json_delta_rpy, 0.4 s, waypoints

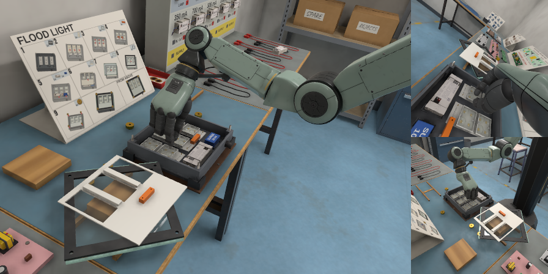R 660 117 65, -1 3 -100, -8 100 3, 0, tips 19 44 149, 27 69 150, 8 52 90, -13 48 80. Base. Camera 219 691 576, 42 -71 -57, -81 -58 13

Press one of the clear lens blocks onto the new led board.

{"arm": {"position": {"x": -2.0, "y": 19.6, "z": -16.2}, "rotation": {"roll": -2.1, "pitch": -0.2, "yaw": 4.5}, "thumb": {"thumb_x": 0.0, "thumb_y": -0.7, "thumb_z": 0.0}, "index": {"index_x": 0.0, "index_y": -0.2, "index_z": -0.1}, "middle": {"middle_x": -0.1, "middle_y": 0.4, "middle_z": -0.1}, "ring": {"ring_x": 0.0, "ring_y": 0.0, "ring_z": -0.5}}}
